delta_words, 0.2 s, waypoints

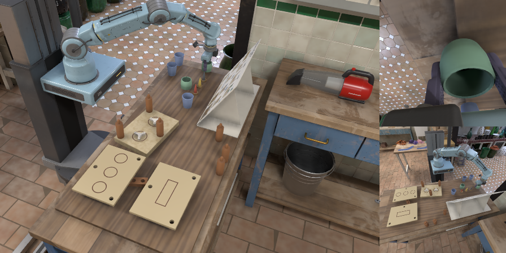R 143 1003 1594, 0 100 1, -37 1 -93, 51. Base. Camera 1049, 3 68 73, 100 -4 0

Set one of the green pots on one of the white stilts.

R up 36 near 1 cw 1 close 5 B500500500
